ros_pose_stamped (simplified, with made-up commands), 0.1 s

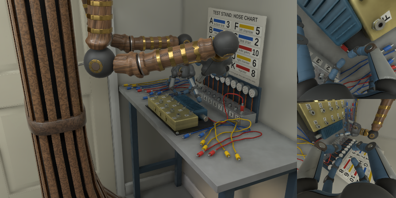R 475 -189 1124, 30 80 -52, 70 19 69, 52, tips 0 -35 179, 36 0 179, 0 36 179, -36 0 179. L 554 150 876, -3 -1 -100, -99 -11 3, 17, tips 0 18 162, 146 0 157, 0 -19 163, -146 0 157. Camera -202 -1204 1485, 35 86 -38, 92 -39 -3
right_pose: {position: {x: 0.4747, y: -0.1891, z: 1.1244}, orientation: {x: -0.413, y: -0.769, z: -0.484, w: 0.066}}
right_gripper: {position: 0.0519}
right_thumb: {thumb_x: 0.0000, thumb_y: -0.0355, thumb_z: 0.1790}
right_index: {index_x: 0.0361, index_y: 0.0005, index_z: 0.1792}
right_middle: {middle_x: 0.0002, middle_y: 0.0360, middle_z: 0.1788}
right_ring: {ring_x: -0.0356, ring_y: 0.0000, ring_z: 0.1786}
left_pose: {position: {x: 0.5539, y: 0.1499, z: 0.8758}, orientation: {x: 0.745, y: -0.667, z: -0.008, w: 0.013}}
left_gripper: {position: 0.0174}
left_thumb: {thumb_x: 0.0000, thumb_y: 0.0182, thumb_z: 0.1624}
left_index: {index_x: 0.1461, index_y: -0.0002, index_z: 0.1574}
left_middle: {middle_x: 0.0000, middle_y: -0.0188, middle_z: 0.1626}
left_ring: {ring_x: -0.1457, ring_y: -0.0001, ring_z: 0.1574}

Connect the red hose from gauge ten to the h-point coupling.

right_pose: {position: {x: 0.4743, y: -0.1889, z: 1.1245}, orientation: {x: -0.413, y: -0.768, z: -0.484, w: 0.066}}
right_gripper: {position: 0.0520}
right_thumb: {thumb_x: 0.0000, thumb_y: -0.0354, thumb_z: 0.1792}
right_index: {index_x: 0.0356, index_y: 0.0005, index_z: 0.1793}
right_middle: {middle_x: 0.0002, middle_y: 0.0361, middle_z: 0.1788}
right_ring: {ring_x: -0.0354, ring_y: 0.0000, ring_z: 0.1793}
left_pose: {position: {x: 0.5466, y: 0.1446, z: 0.8642}, orientation: {x: 0.750, y: -0.660, z: -0.028, w: 0.030}}
left_gripper: {position: 0.0176}
left_index: {index_x: 0.1461, index_y: -0.0003, index_z: 0.1575}
left_middle: {middle_x: 0.0000, middle_y: -0.0189, middle_z: 0.1625}
